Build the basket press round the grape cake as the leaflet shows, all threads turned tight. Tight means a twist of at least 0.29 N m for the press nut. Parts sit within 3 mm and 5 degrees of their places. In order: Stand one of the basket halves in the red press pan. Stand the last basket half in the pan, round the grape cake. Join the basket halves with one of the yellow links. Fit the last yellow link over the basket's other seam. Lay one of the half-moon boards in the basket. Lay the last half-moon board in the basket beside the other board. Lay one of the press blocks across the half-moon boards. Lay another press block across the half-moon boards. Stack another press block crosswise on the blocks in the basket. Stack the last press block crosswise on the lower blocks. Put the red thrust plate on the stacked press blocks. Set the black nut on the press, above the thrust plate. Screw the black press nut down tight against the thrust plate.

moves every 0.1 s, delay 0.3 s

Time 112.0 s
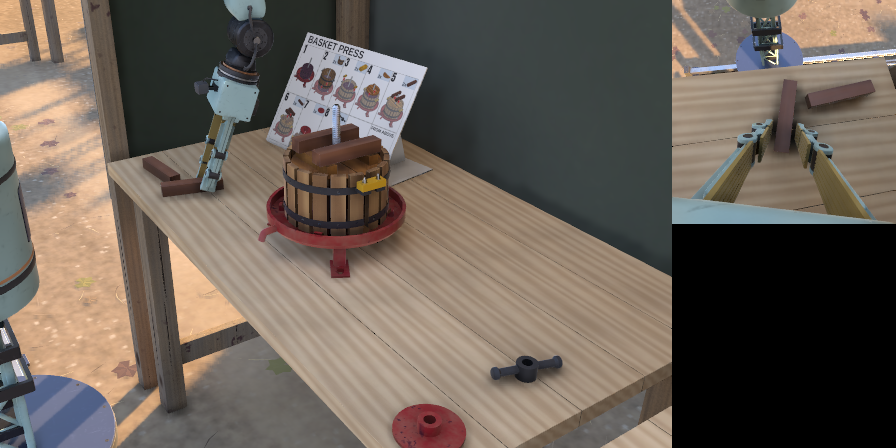C528 R425682652467594490470500595040e428488647

R500498500
R501491500
R502482499
R509471494500502500500
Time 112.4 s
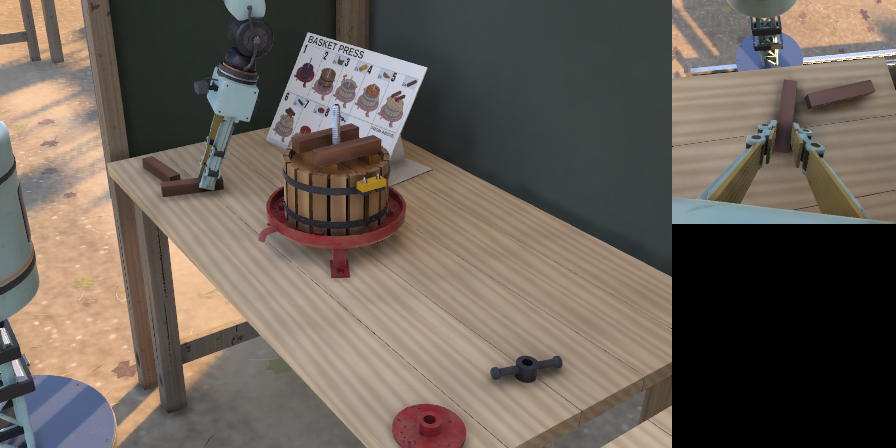C528 R425682652467594490470500595027e428488647

R517463488499505499500
R525458483499510499500
R529458480499513498500
R532460478500515498500
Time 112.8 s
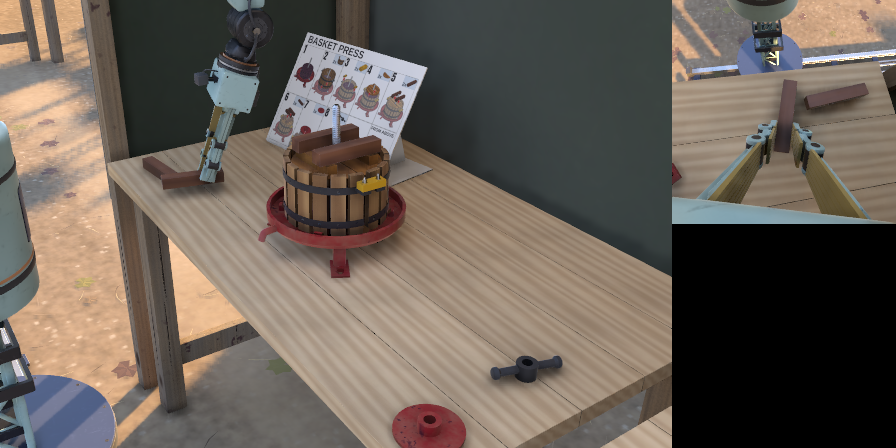C528 R427674651468594491472500596027e424479640

R533461477500515498500
R535461476499515499500
R535462476499516499500
R536463477499516499500
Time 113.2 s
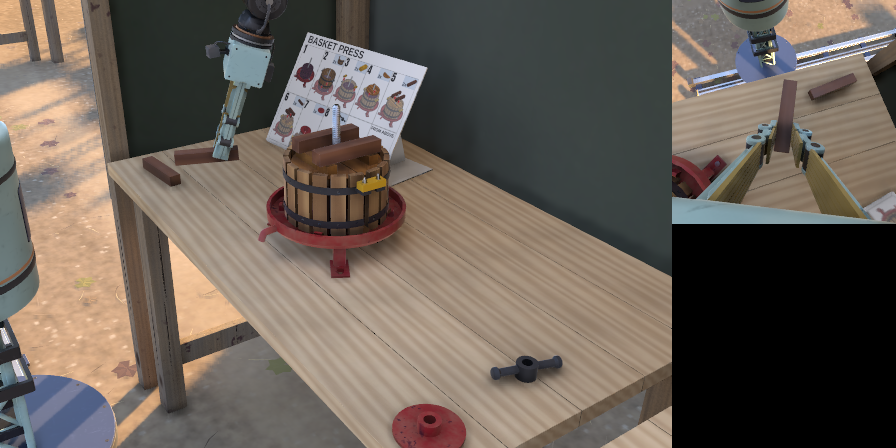C528 R439656642470595497491500600027e419467623

R535463476499515498500
R535464476499515499500
R536464476500516499500
R537465476500516499500
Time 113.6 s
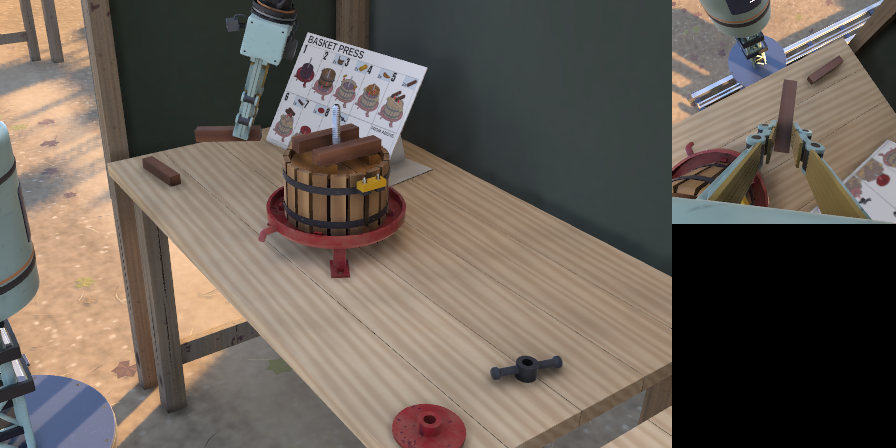C528 R453640632472596504513500599027e415459609

R537465475500515500500
R537466475500515500500
R538467475500516500500
R538468475501516500500
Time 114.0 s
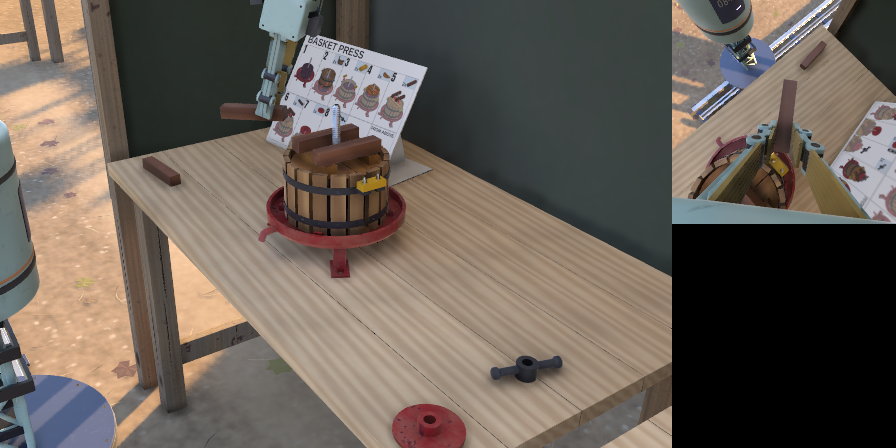C528 R468625622474596510535499594027e412455598

R539470473501516500500
R541474472501515501500
R542477472501515501500
R541485474501514501500
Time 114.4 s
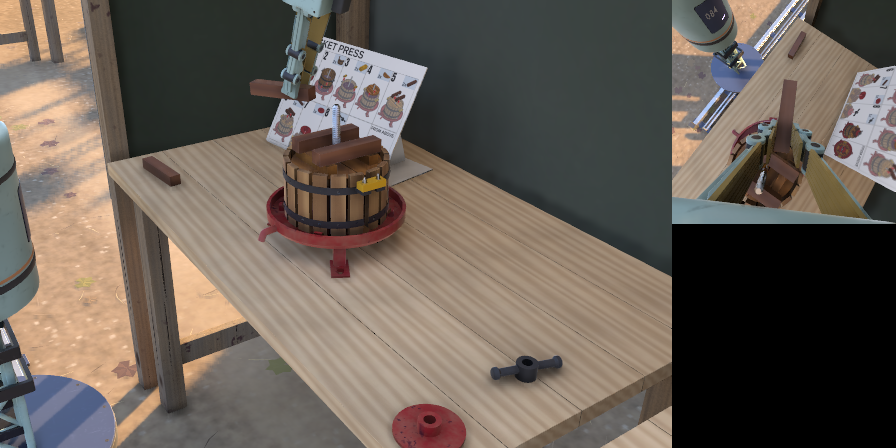C528 R483611611477596517555499583027e413455588

R537493475501513501500
R533506479501512501500
R528517482501511501500
R521528486501510500500
